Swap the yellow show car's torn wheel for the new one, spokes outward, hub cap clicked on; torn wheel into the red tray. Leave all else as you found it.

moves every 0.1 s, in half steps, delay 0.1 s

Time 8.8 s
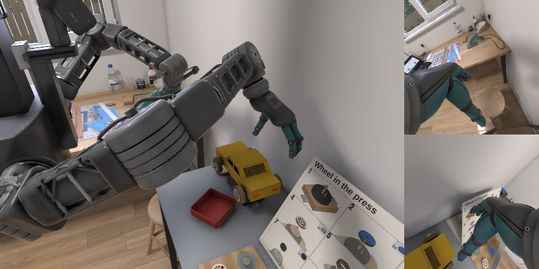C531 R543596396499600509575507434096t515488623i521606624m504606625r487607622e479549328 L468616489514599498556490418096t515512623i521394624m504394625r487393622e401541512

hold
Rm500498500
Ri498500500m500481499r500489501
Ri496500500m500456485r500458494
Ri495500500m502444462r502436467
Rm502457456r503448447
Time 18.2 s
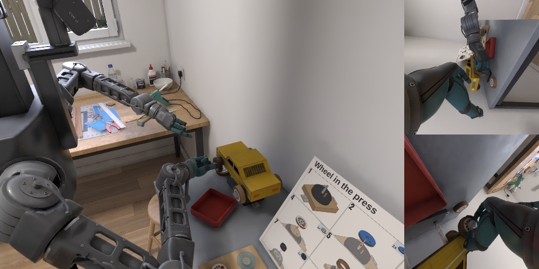C531 R504651445594500535469550581016t517525606i517568607m506544574r490540566e476634321 L475638481578562510468525591049t515497625i515410626m506456574r490460566e354588537

Ri500496501
Ri501496500
R508498500i501495500
Rt501502500i501495501
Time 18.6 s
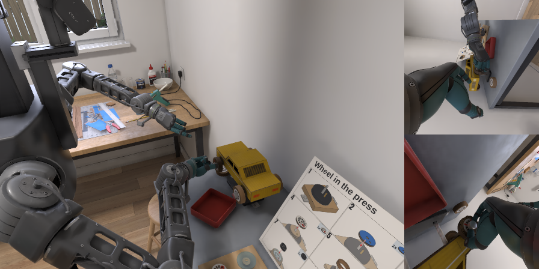C531 R504651445594501535469550581011t517529607i518565607m506544574r490540566e476634321 L475638481578562510468525591049t515497625i515410626m506456574r490460566e354588537

Ri500496501
Rt501502500i500501500
Rt500501500i499500500
Rt500505497i501493497m500500499r500500498
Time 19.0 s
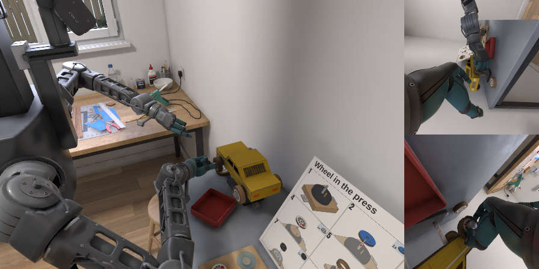C531 R504651446594501535469550581007t518530607i518562608m506544574r490540566e476634321 L475638481578562510468525591049t515497625i515410626m506456574r490460566e354588537

Rt501511495i502486494m500500497r500500497
Rt502516491i504482490
Rt502515492i503483491m500500497r500500497
Rt502517492i504483491m500500497r500500497
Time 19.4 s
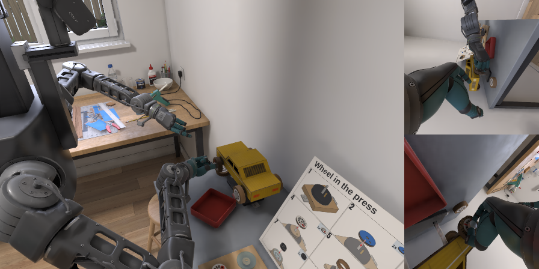C531 R504651446593501536469550581005t518532605i518561607m506544572r490540564e476634321 L475638481578562510468525591049t515497625i515410626m506456574r490460566e354588537

Rt502516492m500500497
Rm500500497r500500497
hold
R506498500500502500500m500500497r500501497
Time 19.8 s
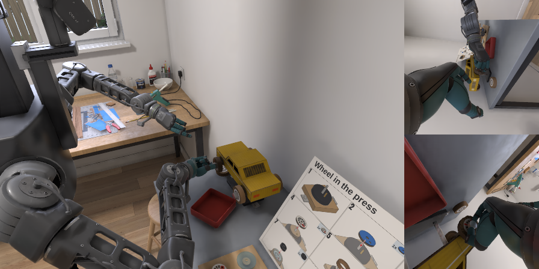C531 R504651446593501536469550581004t518533606i518561607m506544569r490540561e476634321 L475638481578562510468525591049t515497625i515410626m506456574r490460566e354588537

R506498500496510511500
R506498500491516522500
R506498500489520528500m500501497r500501498
R506498500489520528500
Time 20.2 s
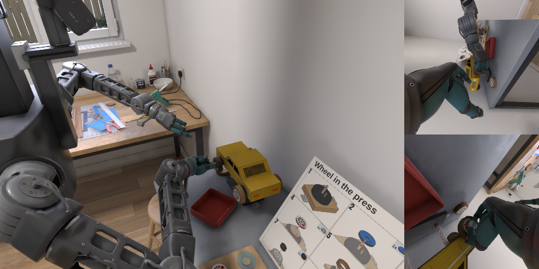C531 R504651446595510531469550581005t518533606i518561607m506544565r490541558e477633323 L475638481578562510468525591049t515497625i515410626m506456574r490460566e354588537

R503498499494510513500
R501500496502498494500t501515493i504483490r500501499
R497500495506490481500
R495500494510486476500
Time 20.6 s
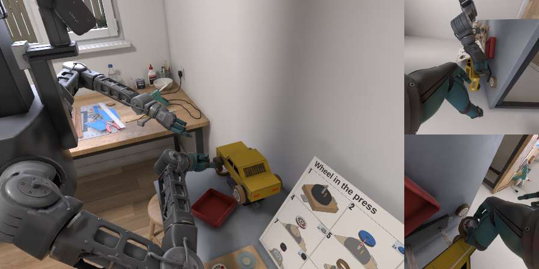C531 R504652445595519524469550581004t518533605i518560607m506545563r490542556e478632327 L475638481578562510468525591049t515497625i515410626m506456574r490460566e354588537

R495500496510484476500
R495500496508486480500
R497500497504492487500
hold
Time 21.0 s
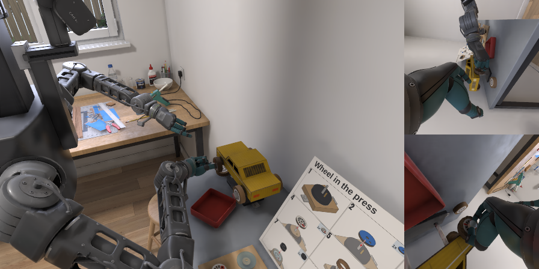C531 R504651445594502534469550581004t517533606i518560607m506545563r490543556e476634321 L475638481578562510468525591049t515497625i515410626m506456574r490460566e354588537

hold
R493500496t501513493i503484491
R484500491t501511495i503486493 L503500499
R477500487t501509496i502488494 L507502490
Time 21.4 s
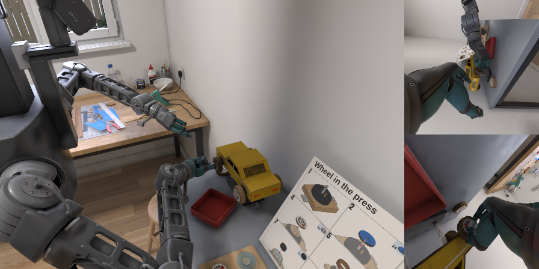C531 R503651445594500535470550581004t517533606i518560607m506545563r490543556e475634320 L475638481578562510468525591049t515497625i515410626m506456574r490460566e354588537

R471500485499500502500t502508496i500489494 L514506481
R474498482501502503500t503507497i499490495 L518506474
R487492467501504509500t502506497i501491495 L523508465
R505488449500504513500 L528508456
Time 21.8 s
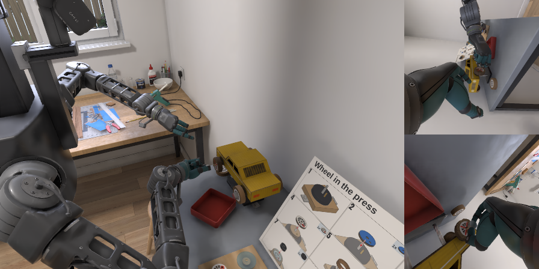C531 R498651442594501535469550581004t517533606i518560608m506545563r490543556e474635318 L478638478578562510468525591049t515497625i515410626m506456574r490460566e358589537

R517484438501504517500 L534508450
R522480427502506520500t500506497 L539508441498498499500
R525478418501508523500i502492496e493440420 L540510433
R530476409502508526500t500505498 L538512426e567586481
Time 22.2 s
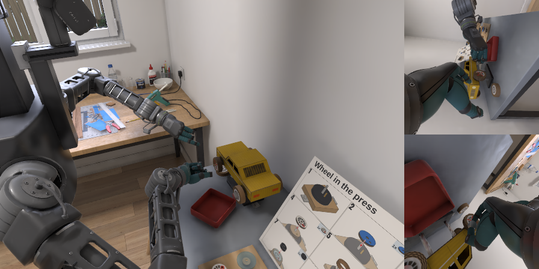C531 R499649431594509532467546583005t518533606i518560608m506545563r490543556e472629306 L483640469578562510468525591049t515497625i515410626m506456574r490460566e369597537

R533474406502510528500 L534510423500498500500e565588474
R531474405502510528500 L527508425e560582468
R531474407502508528500 L523504434e550574465
R533474408502508526500 L517504446e537564468
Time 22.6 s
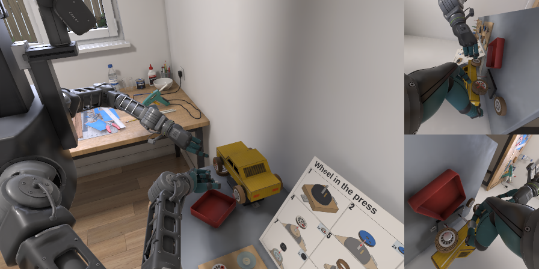C531 R506644409592529526465536586005t517532606i519560608m506545563r490543556e467614288 L491642452577563511466526591049t515497625i515410626m506456574r490460566e383614532

R533474408502508526500 L510504459e526552470
R533476408502508528500 L505502476
R533476408502510528500
R533476408502510528500
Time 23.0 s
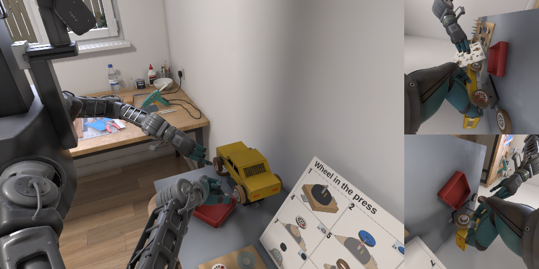C531 R512639389586546521463528589005t517532606i519560608m506545563r490543556e455598273 L494643443577562511466526591049t515497625i515410626m506456574r490460566e389625526

R532478411502508526500
R526480429504506522500
R518486449503506518500
R508494473
